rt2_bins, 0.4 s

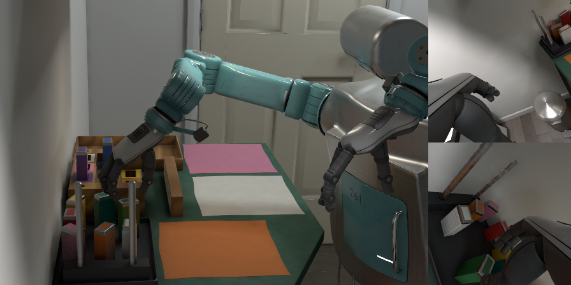R 621 -207 914, 2 -18 -98, 100 7 1, 47, tips 15 16 125, 21 78 125, 4 78 125. L 418 221 1043, 0 0 -100, -100 0 0, 96, tips 15 12 123, 21 -106 124, 4 -106 125. Base. Camera 1034 893 1416, -45 -83 -32, -88 47 4

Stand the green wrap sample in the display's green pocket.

0 127 128 126 128 128 128 130 128 128 128 128 128 128 128 128 128 128 128 128 128 128 128 0 128 128 128 128 128 128 128 128 128 128 128 128
